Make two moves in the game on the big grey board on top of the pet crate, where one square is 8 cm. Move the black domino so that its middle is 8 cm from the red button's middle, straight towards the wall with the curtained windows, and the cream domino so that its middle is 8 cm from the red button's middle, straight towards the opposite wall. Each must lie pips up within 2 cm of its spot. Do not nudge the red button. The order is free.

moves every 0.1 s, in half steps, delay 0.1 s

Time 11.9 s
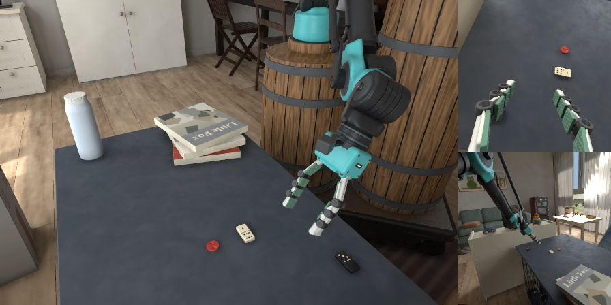C532 R539610366451584476455500589074

R592508468494500509500
R583512473495500507500
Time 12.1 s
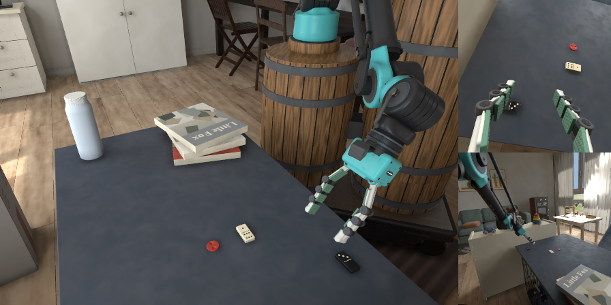C532 R550611362447581474455499590074

R564510480
R541508486
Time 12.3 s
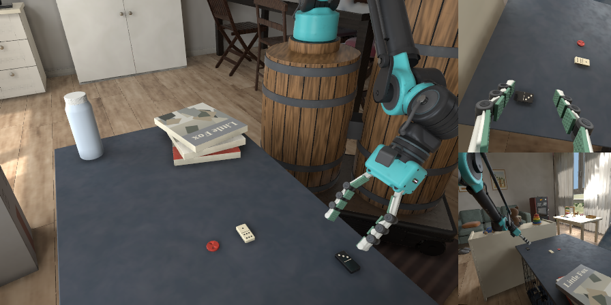C532 R558612359445579473455500590074

R519504495
R506500499500498500500
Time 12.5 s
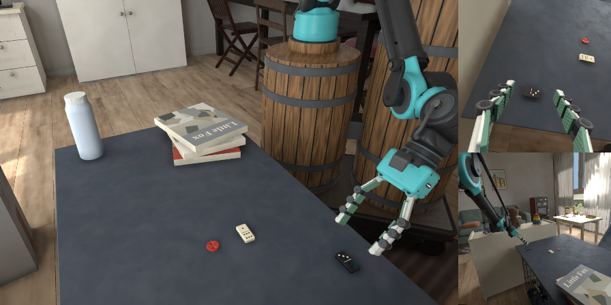C532 R562613358445579473456500590074

hold
hold
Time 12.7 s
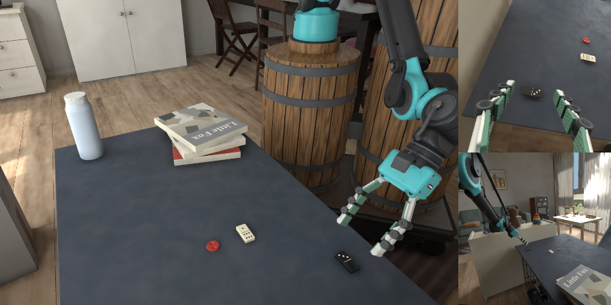C532 R562613358445579472455500589074

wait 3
R498498502
hold
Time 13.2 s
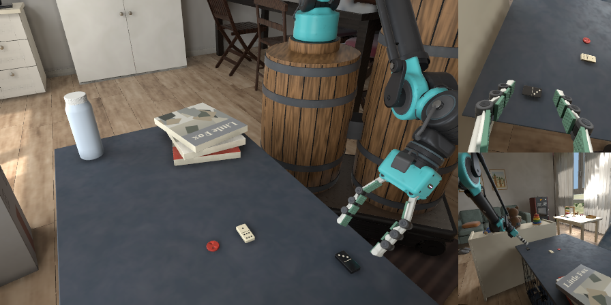C532 R562613358445579472455500589074

hold
hold
R496516499
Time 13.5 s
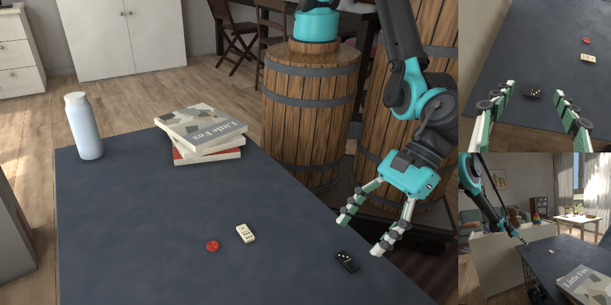C532 R562613358445579472455500589074

R490534496
R487544494
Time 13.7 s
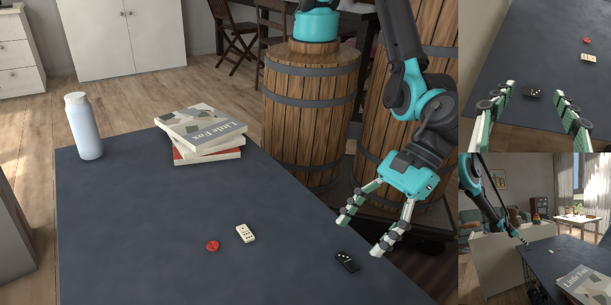C532 R562615358445579472455500589074

R487546494
R490538496
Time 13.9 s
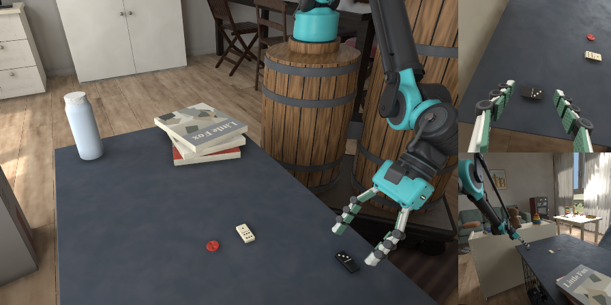C532 R560620357445579472455500589074

R496524497
R498510500
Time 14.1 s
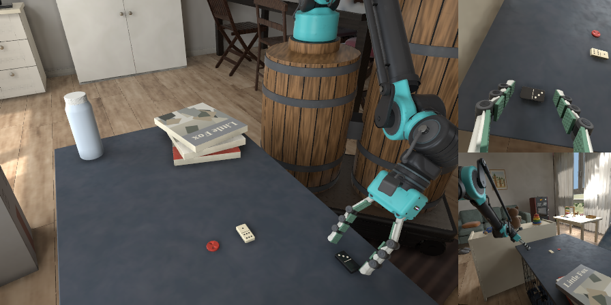C532 R559625356445579472455500589074

hold
hold
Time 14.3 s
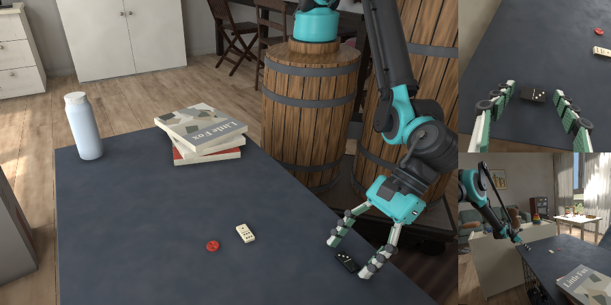C532 R558627356445579472455500589074

hold
R502498500
hold
R504498499
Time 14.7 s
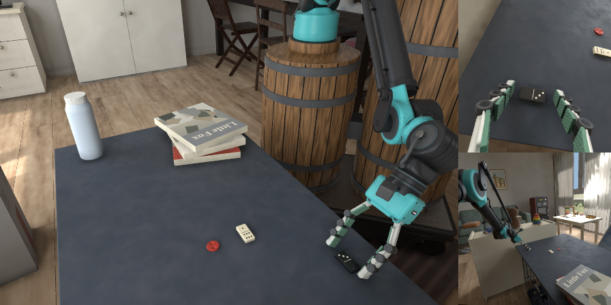C532 R558627356445579472455500589074

hold
hold
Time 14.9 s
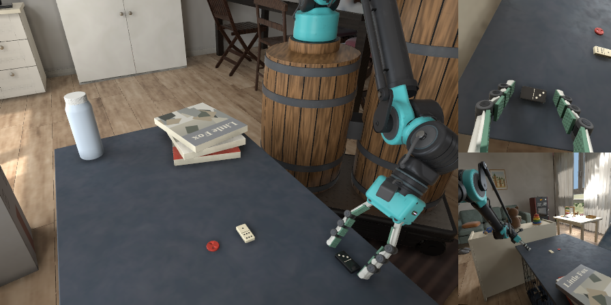C532 R559627356445579472455500589074

hold
R500496502498500500460
R500496502498500500460
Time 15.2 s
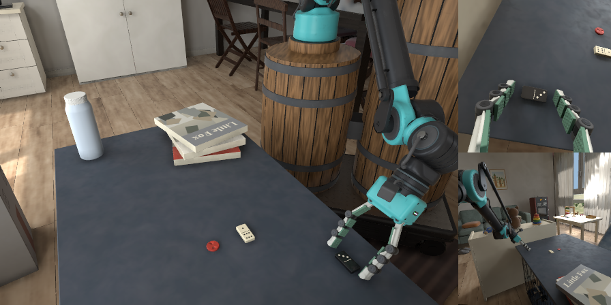C532 R559627356445579472455500589074

R500498502500500500460
R502498500
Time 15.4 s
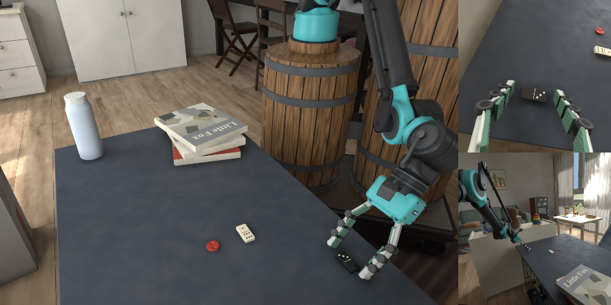C532 R559627356445579472455500589074

R502496500500500500460
R502496502500500500460
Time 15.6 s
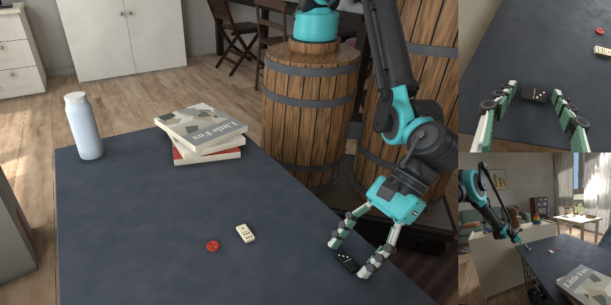C532 R559627356445579472455500589062

R500498502500500500460
R500498500500500500490
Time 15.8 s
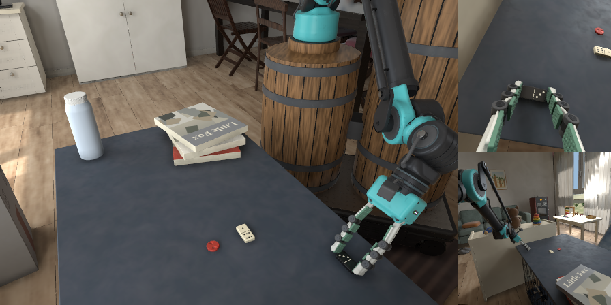C532 R559627356445579472455500589047

R500498500500500500490
R500498500500500500490
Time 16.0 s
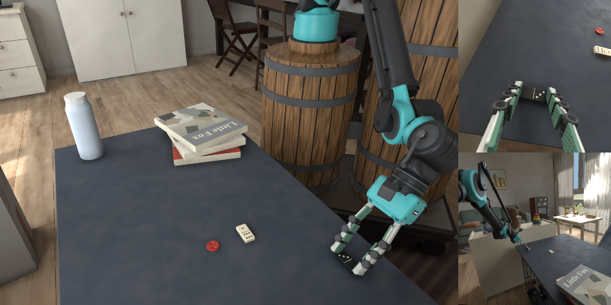C532 R559627356445579472455500589047

R500492502
R500482502
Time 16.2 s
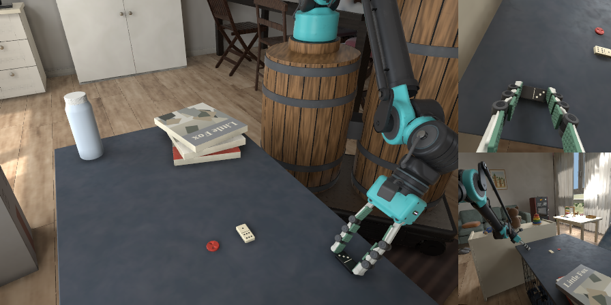C532 R559627356445579472455500589047

R498470500
R496460499
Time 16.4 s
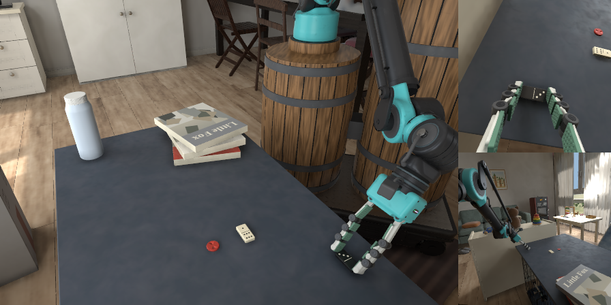C532 R559625356445579472455500589047

R496460501
R495468503
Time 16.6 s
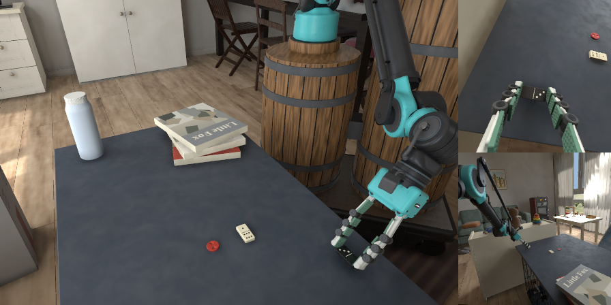C532 R558621356445579472455500589047

R496480501
hold
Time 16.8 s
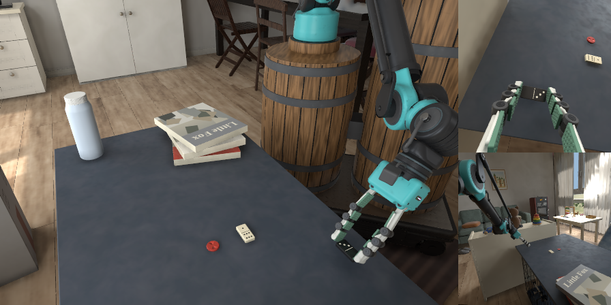C532 R558618356445579472455500589047

hold
R500496502
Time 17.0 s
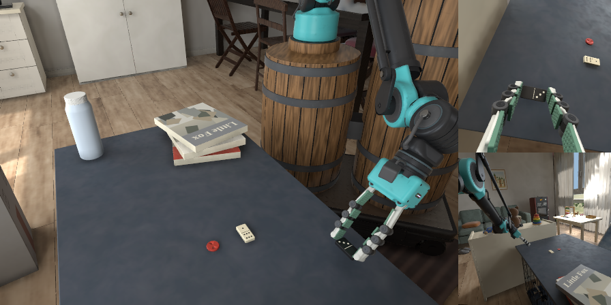C532 R557617356445579472455500589047

hold
R490496498
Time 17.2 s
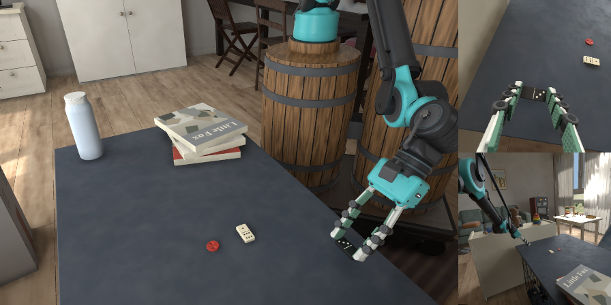C532 R557617356445579472455500589047

R472492496
R449488492
